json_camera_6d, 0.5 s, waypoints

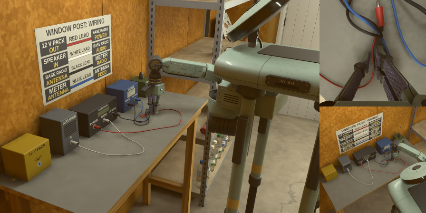R -28 18 1653, -3 92 39, -76 -27 59, 12. Base. Camera 1531, 3 -92 -39
{"arm": {"position": [-0.028, 0.018, 1.653], "rotation": [-0.654, 0.280, -0.703, -0.756, -0.274, 0.595], "gripper": 0.012}, "base": [0.000, 0.000, 0.000]}

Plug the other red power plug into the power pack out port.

{"arm": {"position": [-0.028, 0.019, 1.653], "rotation": [-0.652, 0.281, -0.704, -0.757, -0.273, 0.593], "gripper": 0.000}, "base": [0.000, 0.000, 0.000]}
